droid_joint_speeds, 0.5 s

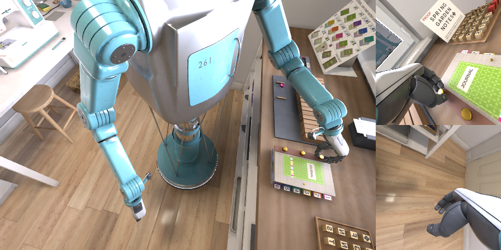R joints -22 18 7 79 2 -48 7, 145 -444 619, -51 -21 -84, 86 -24 -46, 40, tips 15 19 125, 21 74 125, 4 75 126. L joints 30 24 -36 78 10 -60 43, 551 237 810, -1 -1 -100, -99 -17 1, 16, tips 16 -33 124, 23 -63 125, 6 -64 125. Torso joints 382. Base. Camera 396 -347 1464, -41 37 -84, 67 74 0

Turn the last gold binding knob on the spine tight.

[0.00, 0.00, 0.00, 0.00, 0.00, 0.00, 0.00, 0.58, 0.000, 0.000, 0.000, 0.000, 0.000, 0.000, 0.000, 0.000, 0.000, 0.27, -0.68, 0.27, -0.71, -0.91, -0.86, 1.49, 0.82, 0.000, 0.003, 0.000, 0.002, 0.001, 0.000, 0.002, 0.002, 0.000, 0.000, 0.000, 0.000, 0.000]
